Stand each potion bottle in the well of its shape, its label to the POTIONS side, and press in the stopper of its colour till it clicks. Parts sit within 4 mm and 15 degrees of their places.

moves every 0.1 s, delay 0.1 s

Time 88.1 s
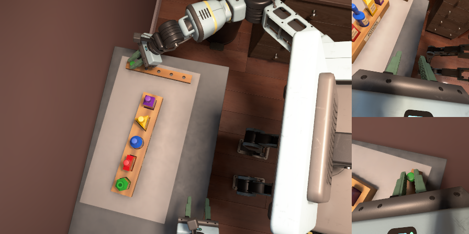C580 R458750344429567477469500595018e569715385 L518721227507571570599500490042e549689120

R499475454
R500478449
R500481448
R500482449
R500484448e475498478
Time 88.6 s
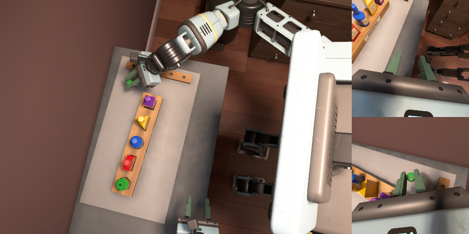C580 R459738319429567477469500595018e558714377 L518721227507571570599500490042e549689120

R500484447e474496475
R500486448e474497472
R500487448e474497469
R500488447
R500488447499499500500
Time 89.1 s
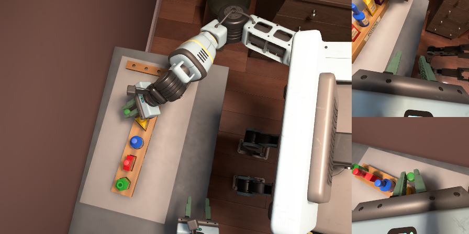C580 R459730290429567477469500595018e544712360 L518721227507571570599500490042e549689120

R500489447
R500490447
R500492446
R500495446e484492457
R500496446
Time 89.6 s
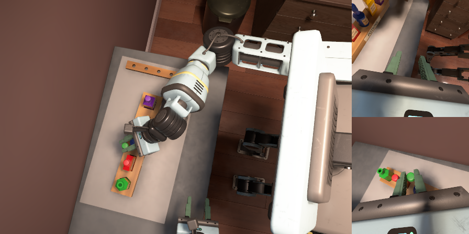C580 R459725261429567476468500595018e533709338 L518721227507571570599500490042e549689120

R500500450
R501506455
R501510469
R501513482
R500512493
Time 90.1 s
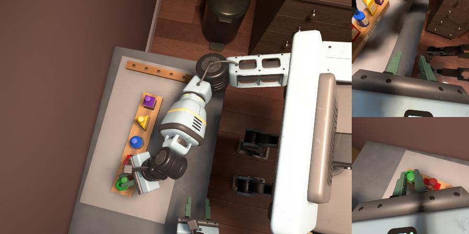C580 R460727239429567477469500595018e531709320 L518721227507571570599500490042e549689120

R500508497
R500504500
R500502500
hold
hold
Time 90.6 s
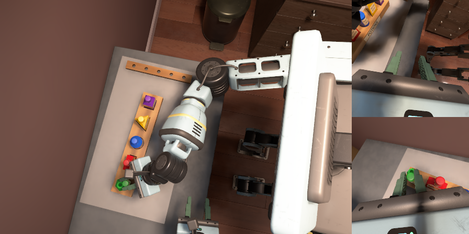C580 R460731237429566476468500595018e531710320 L518721227507571570599500490042e549689120

R492500498
R485501496
R485501496
R491502497
R495502499
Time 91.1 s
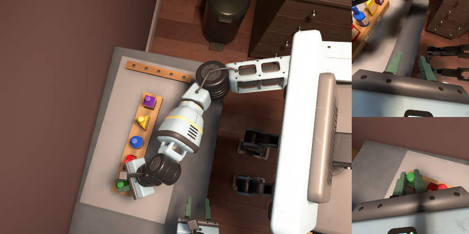C580 R455731236429567477469500595018e531709316 L518721227507571570599500490042e549689120

R499504500
R500505500
R500507500
R500507500
R500506500
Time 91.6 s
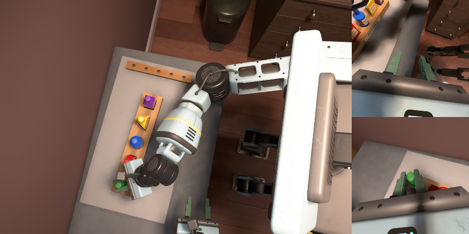C580 R454734236429567476468500595018e531710315 L518721227507571570599500490042e549689120

hold
R500502500
hold
hold
R500500500500500500514
hold
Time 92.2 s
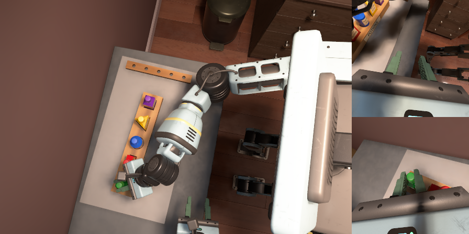C580 R454735236429566476468500595018e531711316 L518721227507571570599500490042e549689120

hold
hold
R500499500
R500492500
R499486502
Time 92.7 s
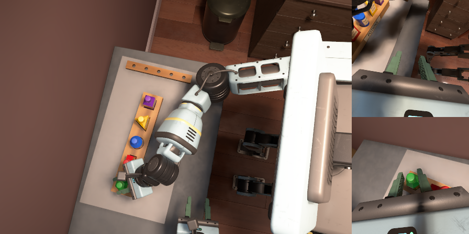C580 R454734236429566476469500595032e531710316 L518721227507571570599500490042e549689120

R497489509
R495498517
R496507514
R499514505
R500520500
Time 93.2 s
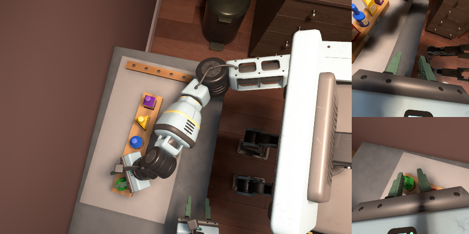C580 R452732241428565476468501595032e531710320 L518721227507571570599500490042e549688120

R501529500
R500530502
hold
hold
hold
